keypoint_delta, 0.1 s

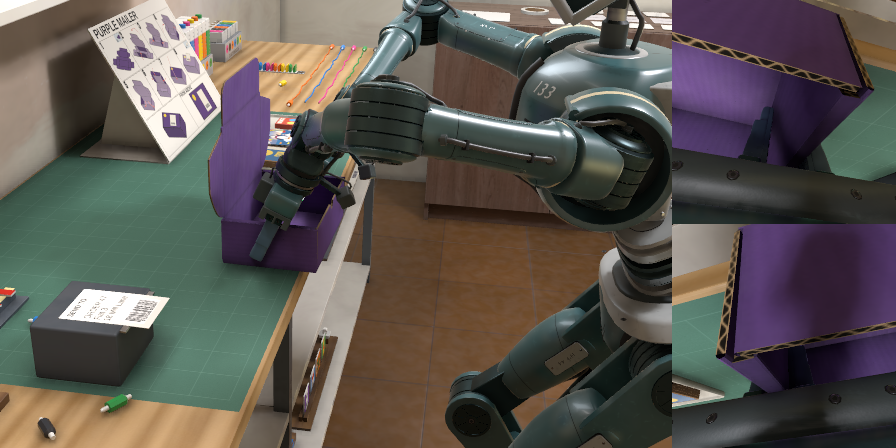R -65 591 1430, -51 85 9, -18 0 -98, 9. L -102 585 1214, -40 91 7, -15 1 -99, 24. Base. Camera 615, 1 41 91, 100 -3 0

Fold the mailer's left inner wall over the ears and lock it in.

R501501501497498496499498505 L498502498502500499500502490 B500500500
